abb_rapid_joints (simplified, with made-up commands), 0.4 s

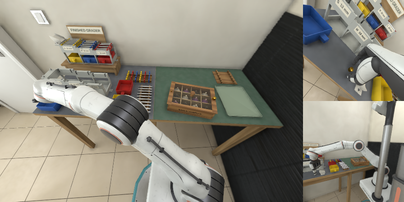R joints -72 43 64 -59 73 50, 399 666 22, 2 -12 -99, 97 25 -2, 23, tips 21 35 177, 22 98 178, 9 62 105, -14 57 94, -30 55 85. Torso joints 373. Base. Camera 16 171 614, 63 10 -77, 16 -99 0
MoveAbsJ [-71.7,43.4,64.0,-58.6,73.0,49.8], v10, fine, tool0;
g_MoveTo 23.3;
Set_thumb [21.3,35.1,176.8];
Set_index [21.6,97.8,177.9];
Set_middle [9.2,61.6,105.2];
Set_ring [-14.0,56.7,93.7];
Set_little [-30.1,55.2,84.8];
Set_torso [372.7];
Set_base [0.0,0.0,0.0];

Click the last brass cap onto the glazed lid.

MoveAbsJ [-71.7,43.6,64.0,-58.2,73.0,49.6], v10, fine, tool0;
g_MoveTo 14.9;
Set_thumb [21.3,41.1,176.8];
Set_index [21.6,93.8,177.9];
Set_middle [9.1,61.7,105.5];
Set_ring [-14.1,56.7,93.6];
Set_little [-30.4,55.4,84.7];
Set_base [0.0,0.1,0.0];
